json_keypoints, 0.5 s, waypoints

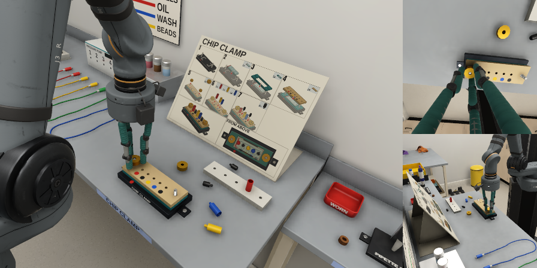R 325 -330 52, 0 0 -100, -27 -96 -1, 27. Base. Camera -195 -233 502, 72 -39 -57, -40 -91 10
{"arm": {"points": [324.2, -330.3, 172.0, 331.2, -307.1, 52.2, 318.5, -352.5, 51.9]}, "base": [0.0, 0.0, 0.000]}

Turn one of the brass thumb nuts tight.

{"arm": {"points": [324.8, -331.3, 171.1, 335.3, -313.7, 51.2, 313.1, -347.5, 51.1]}, "base": [-0.3, -0.2, 0.000]}
